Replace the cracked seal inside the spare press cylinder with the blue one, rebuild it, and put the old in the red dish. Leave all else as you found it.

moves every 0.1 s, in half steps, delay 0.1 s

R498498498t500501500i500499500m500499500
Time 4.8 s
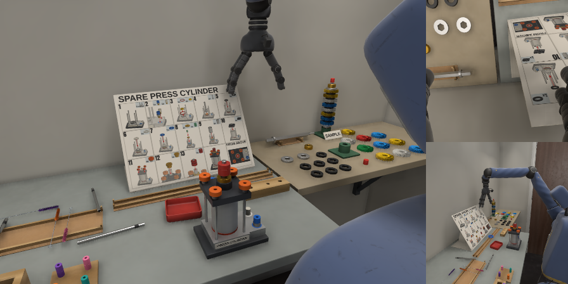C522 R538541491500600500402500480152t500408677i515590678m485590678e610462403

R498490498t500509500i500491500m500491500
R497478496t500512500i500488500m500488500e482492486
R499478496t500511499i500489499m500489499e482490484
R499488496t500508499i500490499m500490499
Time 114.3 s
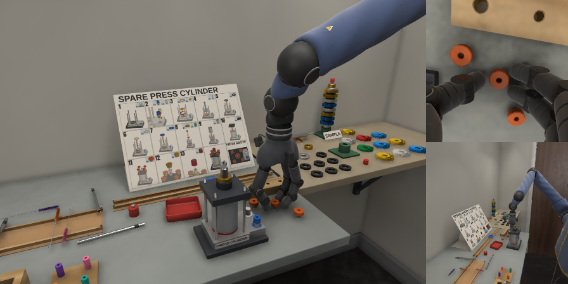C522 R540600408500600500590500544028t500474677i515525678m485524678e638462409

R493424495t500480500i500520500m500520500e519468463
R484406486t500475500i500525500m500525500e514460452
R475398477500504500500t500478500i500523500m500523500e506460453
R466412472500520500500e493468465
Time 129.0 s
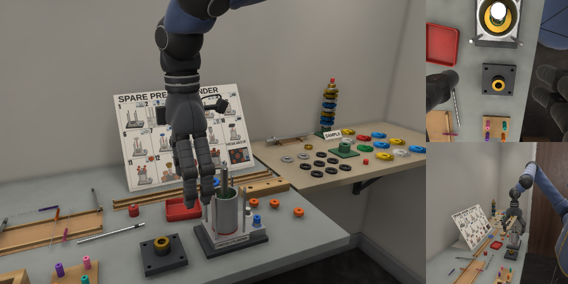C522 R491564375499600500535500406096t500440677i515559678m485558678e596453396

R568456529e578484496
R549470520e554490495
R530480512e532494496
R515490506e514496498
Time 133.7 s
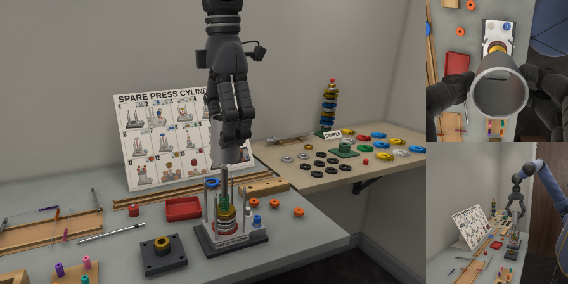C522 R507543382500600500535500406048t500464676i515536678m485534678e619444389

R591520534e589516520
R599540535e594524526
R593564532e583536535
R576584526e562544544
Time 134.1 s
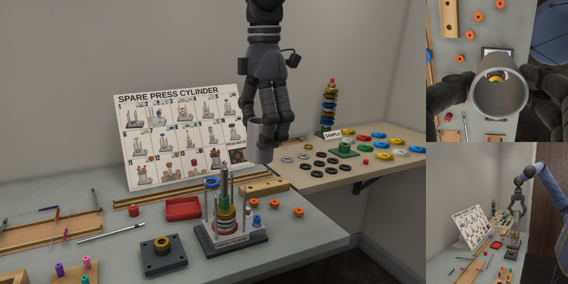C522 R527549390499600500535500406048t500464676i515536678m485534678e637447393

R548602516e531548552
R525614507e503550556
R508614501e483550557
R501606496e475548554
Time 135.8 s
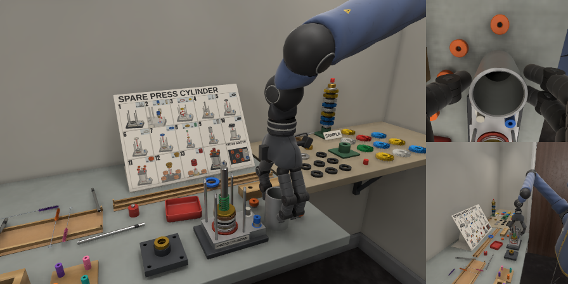C522 R537593393500600500535500406064t500456676i515543678m485542678e638467414

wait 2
R498484498
R498468498
R500450498
R500434498e524474471
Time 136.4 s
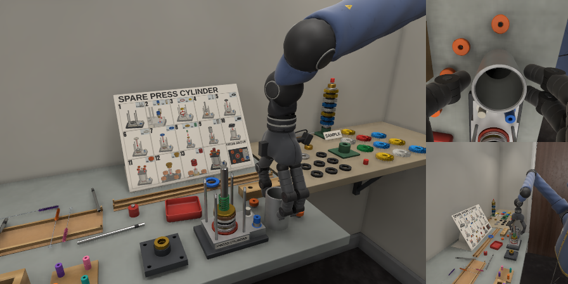C522 R537590393500600500535500406065t500455676i515543678m485543678e639466413

R494420497e521466463
R485414492e511466462
R461416483e483464464
R434422474t500504500i500496500m500496500e451462466
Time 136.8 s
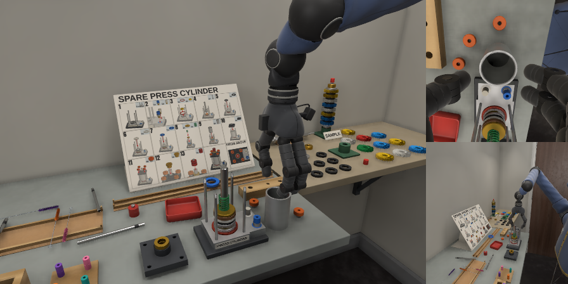C522 R536574393500600500535500406065t500455676i515543678m485543678e643459405

R411436465t500505500i500495500m500495500e424466472
R402454461m500495500e412474477
R410466463t500503500i500498500m500498500e419482480
R425472470t500510498i500492499m500492499e433488485
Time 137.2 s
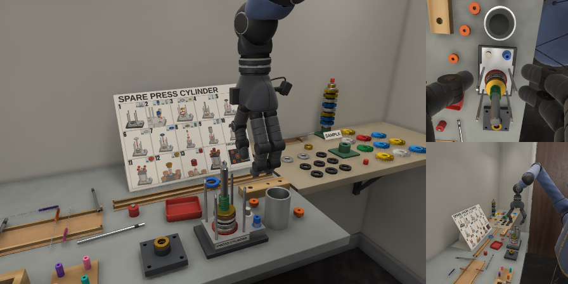C522 R518560386500600500535500406057t500459676i515539678m485539678e627451398

R446480477t500504500i500497500m500497500e454492490
R463486483t500499500i500501500m500501500
R481492490m500503500
Rt500497501
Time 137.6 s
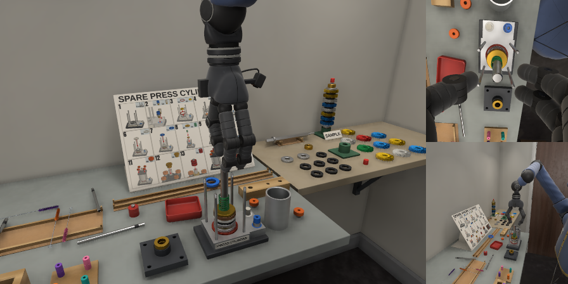C522 R506555381501600500535500406048t500464676i515535678m485535678e616448394

Rm500501500
hold
R500500498
R500510498
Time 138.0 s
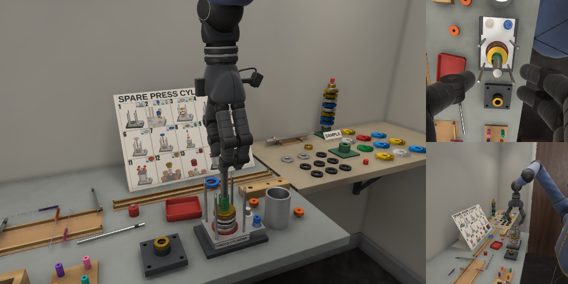C522 R505555381500600500535500406054t500461677i515538678m485537678e615448394

R500526498
R500548498
R500564498
R500578498e483534537
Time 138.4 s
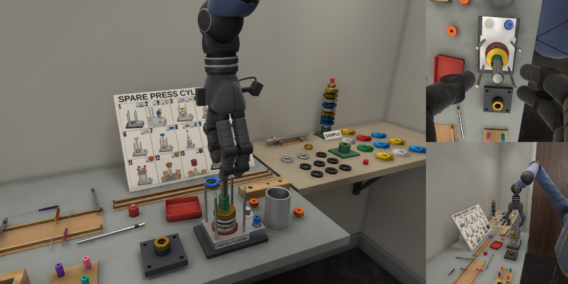C522 R506561381500600500535500406054t500461677i515538678m485537678e614451398

R499584496e479536537
R499576496e478536535
R497564496500500502500e482532531
R499546496
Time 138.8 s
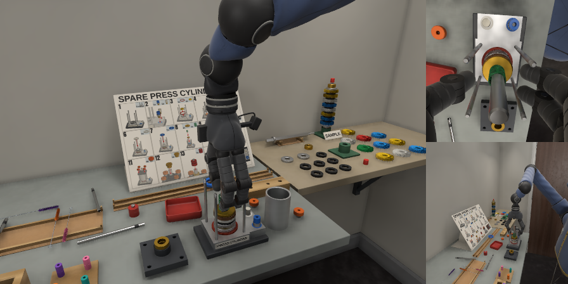C522 R506579381501600500535500406054t500461677i515538678m485537678e609458405

R500528498t500505500i500497501m500496501
R500512498t500512500i500489501m500489501
Rt500513500i500488500m500488500
Rt500501500i500493500m500493500
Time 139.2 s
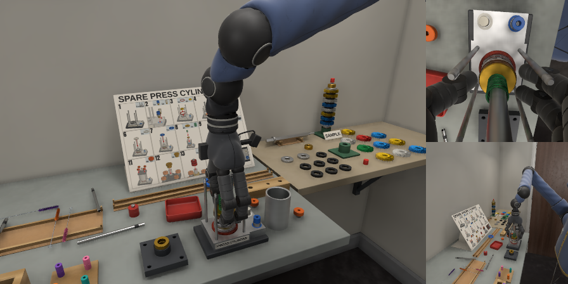C522 R505586381500600500535500406045t500466677i515534678m485534679e606462409

Rt500505497i500498498m500498498
Rt500511496i500495498m500495498
Rt500516495i500492497m500492497
Rt500514496
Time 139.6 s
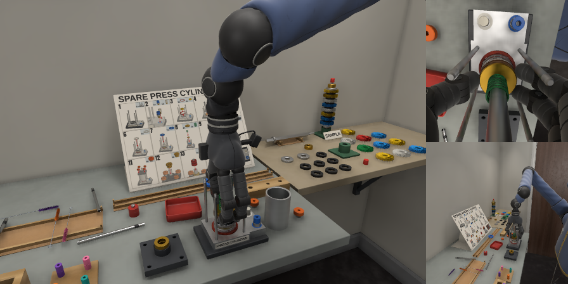C522 R505586381500600500535500406040t500468676i515531678m485530678e607462409

Rt500514496i500489497m500489497
hold
hold
R499488496
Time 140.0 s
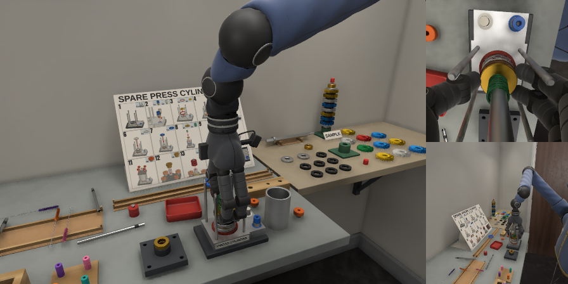C522 R505586381500600500535500406039t500469676i515531678m485530678e607462409

R499478496
R500466498
R498456498
R498442498
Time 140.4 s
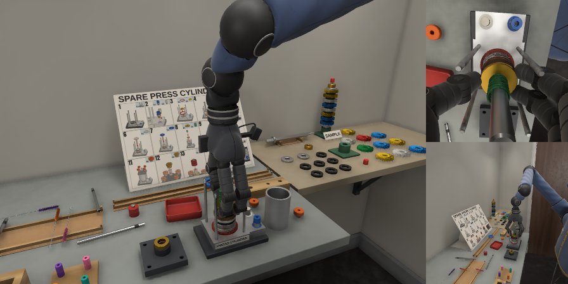C522 R506581381499600500535500406037t500470676i515531678m485528678e608460407

R500432498e520470471
R499426496e522466467
R497430496e518472469
R498440498
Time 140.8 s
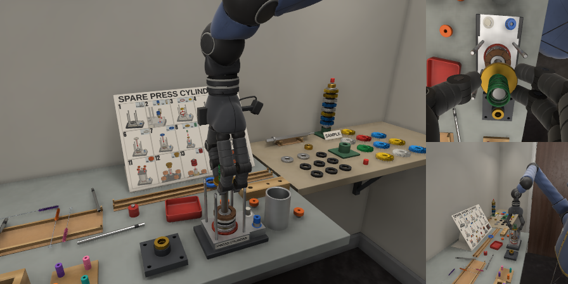C522 R506566381499600500535500406037t500470676i515531678m485529678e613454401

R500450500
R500462498
R497474496
R497486496
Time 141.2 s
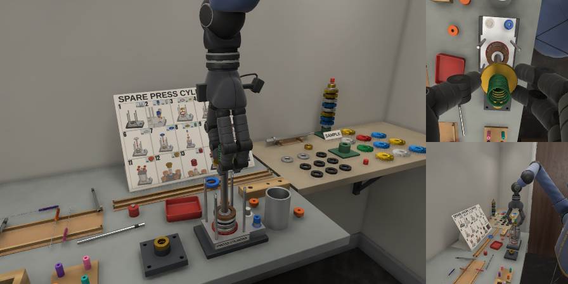C522 R506557381499600500535500406037t500470676i515531678m485529678e616450396

hold
hold
R497488496
R491480493
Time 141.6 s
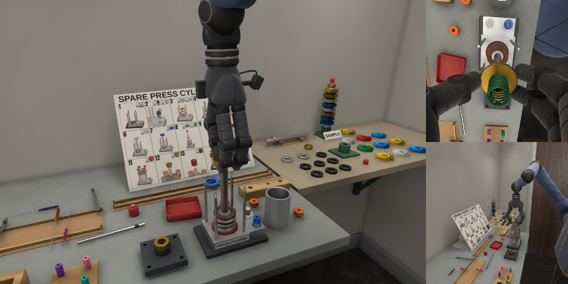C522 R505556381500600500535500406037t500470676i515531678m485529678e616449396

R472488486
R452502476e452498490
R436514470e432502491
R427520465e423508494
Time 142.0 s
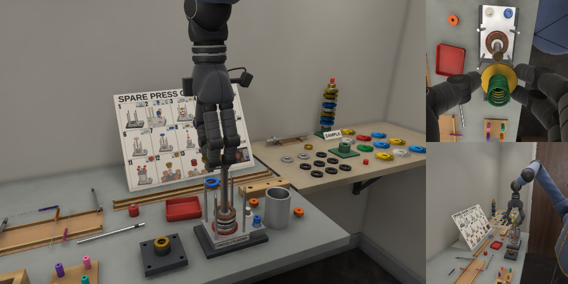C522 R498555378500600500535500406037t500470676i515531678m485529678e610448393

R420528462e417514495
R422534462
R431548465
R442560471
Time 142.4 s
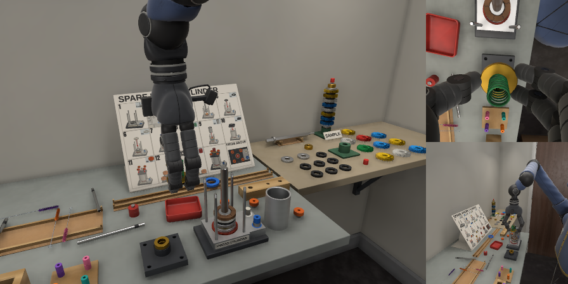C522 R481562370500600500535500406037t500470676i515531678m485529678e592451391

R457574477
R472582486
R487582492e461540525
R495574495
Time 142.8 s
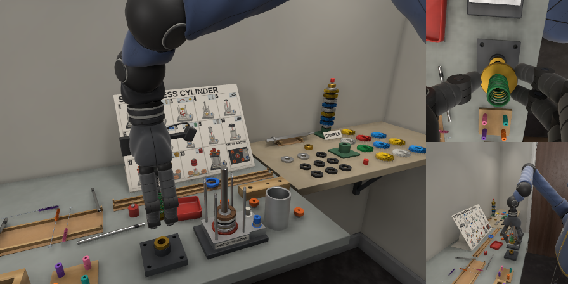C522 R473579366501600500535500406037t500470676i515531678m485529678e577459395

R501558496
R502544498
R500530500
R500520498t500510497i500492498m500494498
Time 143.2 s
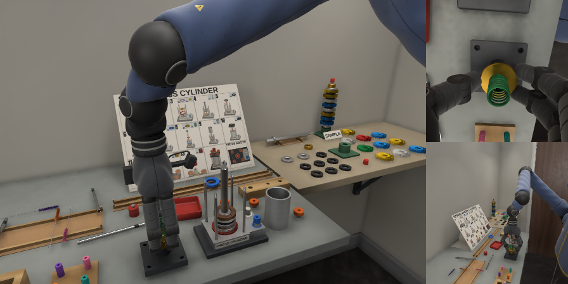C522 R473591366500600500535500406037t500470676i515531678m485529678e572465399

R500508498t500503499i500497499m500498499
Rt500499500i500501500m500501500
R500498498t500498500i500502500m500502500
Rt500497500i500503500m500503500
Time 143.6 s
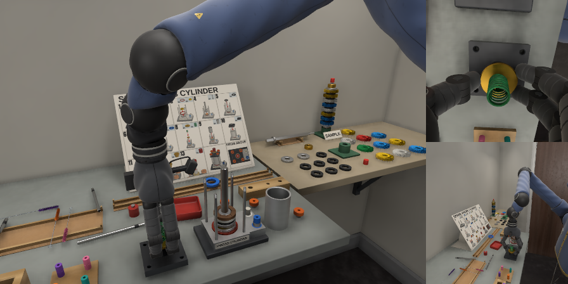C522 R473593366500600500535500406040t500468676i515532678m485530678e571467400

Rt500496500i500504500m500504500
Rt500494500i500506500m500506500
Ri500503500
hold
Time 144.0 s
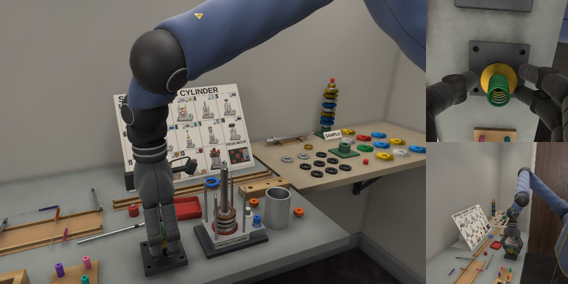C522 R473593366500600500535500406050t500463676i515537678m485535678e571467400

hold
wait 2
R500486498
R500470498t500499500i500501500m500501500
R502448498e516474482
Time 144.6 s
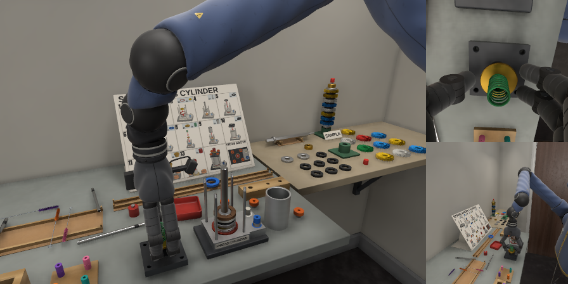C522 R473592366500600500535500406053t500461676i515537678m485537678e572467400

R504430499e525464475
R517412506
R532406514
R552412523
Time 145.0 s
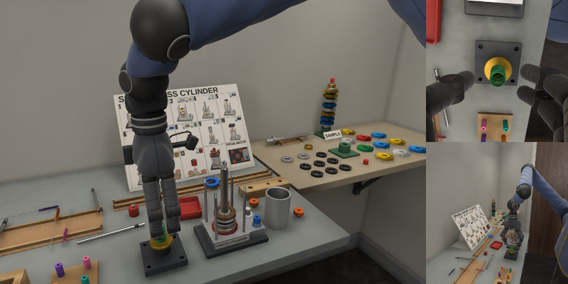C522 R475578367499600500535500406055t500461676i515538678m485538678e579459396

R568426529e584462491
R581440534e592470496
R588454537e593480502
R579466536
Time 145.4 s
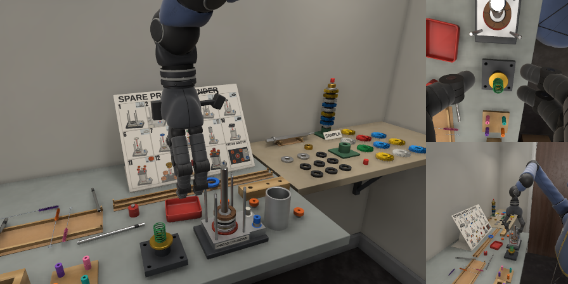C522 R489562373499600500535500406055t500461676i515538678m485538678e598451394

R566472530
R545482518
R528488510
R513494504
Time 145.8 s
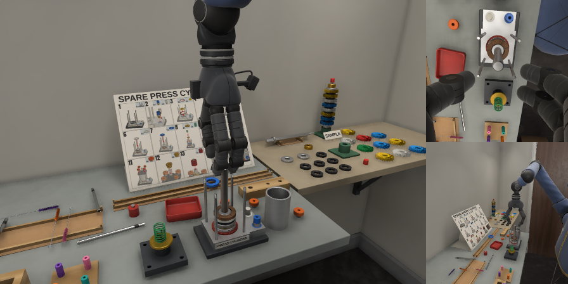C522 R504556380499600500535500406055t500461676i515538678m485538678e614449395

hold
hold
hold
R499512496
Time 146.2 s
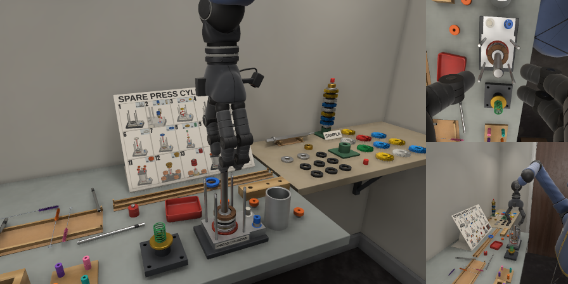C522 R505555381499600500535500406055t500461676i515538678m485538678e616449395

R501528496
R501550496502500498500e485518520
R500568498e479524527
R499582496e477534537
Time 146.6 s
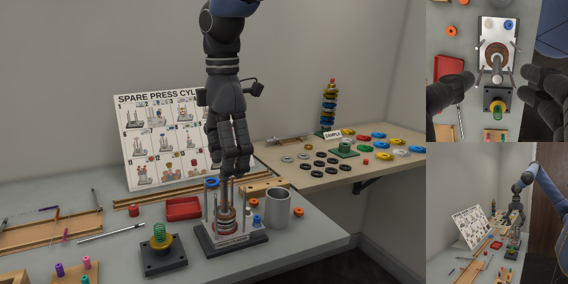C522 R506561381500600500535500406055t500461676i515538678m485538678e614451398

R500590498e476542544
R500582498e477540539
R499568496e480534533
R499548496e487524524
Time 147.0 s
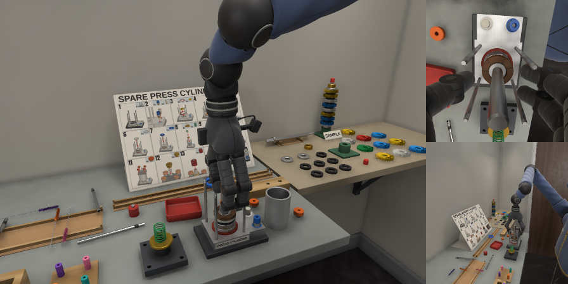C522 R506580381501600500535500406055t500461676i515538678m485538678e608459405

R500530498t500504500i500496500m500496500
R500512498t500511500i500488500m500489500
Rt500512500m500489500
Rt500511500i500489500m500489500
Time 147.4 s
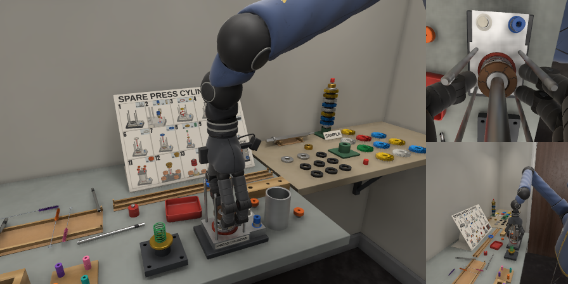C522 R506588381501600501535500406047t500465676i515534678m485534678e605462409

Rt500502499i500500499m500501500
Rt500507497i500497498m500498498
Rt500512495i500493497m500494497
hold
